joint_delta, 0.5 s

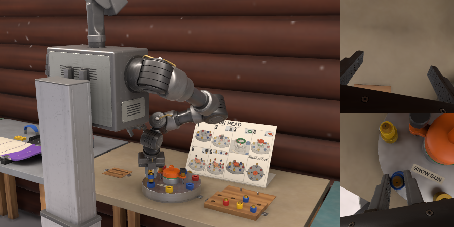R joints 66 7 -120 120 -57 -59 -34, 318 -14 101, 30 30 -91, 70 -71 0, 23. L joints 83 39 -114 109 -51 -40 -28, 548 261 174, 47 0 -88, 0 -100 0, 110. Torso joints 925. Base. Camera -961 -1136 788, 76 60 -23, 62 -79 -1

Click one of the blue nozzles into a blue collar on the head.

R476514485467579490409489 L500500500498501501499500 B500500500
